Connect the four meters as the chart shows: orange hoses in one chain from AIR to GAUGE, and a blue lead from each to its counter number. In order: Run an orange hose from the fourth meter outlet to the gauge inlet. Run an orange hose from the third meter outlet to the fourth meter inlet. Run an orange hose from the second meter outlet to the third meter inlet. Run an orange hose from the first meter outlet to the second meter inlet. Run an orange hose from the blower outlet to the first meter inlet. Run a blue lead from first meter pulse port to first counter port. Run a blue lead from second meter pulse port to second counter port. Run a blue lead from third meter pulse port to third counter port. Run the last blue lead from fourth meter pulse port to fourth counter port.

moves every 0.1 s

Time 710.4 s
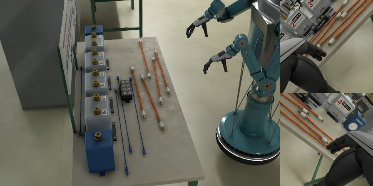C539 R586753709500600500400500497096t515488623i521606624m504606625e641743764 L601760622500600500600500503096t515512623i521394624m504394625e668765602

hold
Lm500502500
Li498500500m500519499
Li496500500m500544485
Li495500500m501556462
Lm502542456
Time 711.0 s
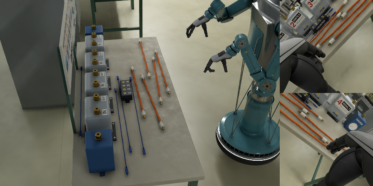C539 R586753709500600500400500497096t515488623i521606624m504606625e641743764 L601760622500600500600500503076t515512623i517395624m505447601e668765602

Li498500500m502519468
hold
Lm500502493
Lm500500495
Rm500498500
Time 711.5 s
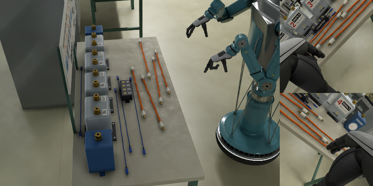C539 R586753709500600500400500497096t515488623i521606624m504606625e641743764 L601760622500600500600500503071t515512623i516395624m506457576e668765602

Ri498500500m500481499
Ri496500500m500456485
Ri495500500m501444462
Rm502457456
Ri498500500m502481468
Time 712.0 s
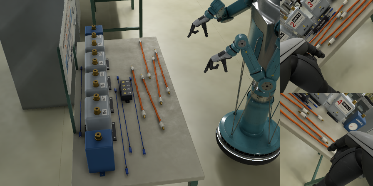C539 R586753709500600500400500497072t515488623i516604624m505545586e641743764 L601760622500600500600500503072t515512623i516395624m506456574e668765602

hold
Rm501499493
Rm500500495
R500497500 L500497500e501497502
R500489500e503495494 L500489500e503490506
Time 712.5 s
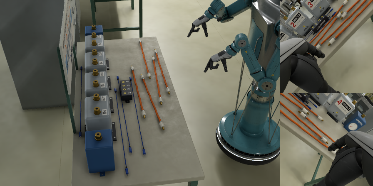C539 R586752709500600500400500497072t515488623i516605624m506544575e641743764 L601760622500600500600500503072t515512623i516395624m506456574e668765602

R501480500e505490490 L501481500e504482508
R501476500e505485490 L501476500e503478508
R500476500e505483491 L500476500e502477507
R499481500e507484491 L499480500e505477506
R499488500e508490492 L499488500e507483505
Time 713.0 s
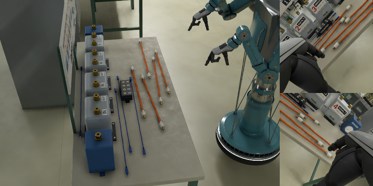C539 R586740709500600500400500497072t515488623i516605624m506544574e644735759 L601748622500600500600500503072t515512623i516394624m506456574e670754606

R500496500e505498494 L500496500e505493505
hold
hold
hold
hold
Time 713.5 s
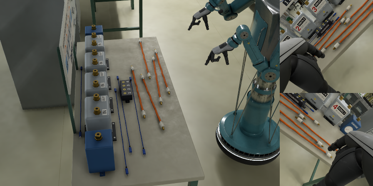C539 R586740709500600500400500497072t515488623i516605624m506544574e645735758 L601747622500600500600500503072t515512623i516394624m506456574e671752607

B501499500
B507496502
B516491504
B526486506
B535481507
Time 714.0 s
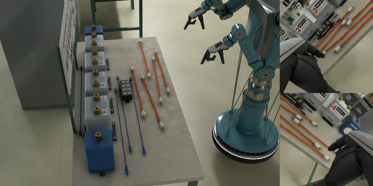C539 R578740712500600500400500496072t515488623i516605624m506544574e638735760 L593747625500600500600500504072t515512623i516394624m506456574e665752610

B543477509
B549474510
B554471511
B557470512
B558469513
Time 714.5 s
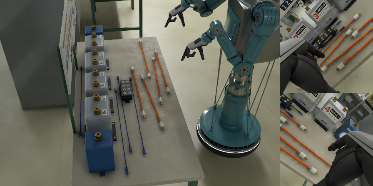C539 R546740721500600500400500492072t515488623i516605624m506544574e606735771 L565747635500600500600500508072t515512623i516394624m506456574e639752623

B558469513
B556470512
B553472511
B548475510
B541478509
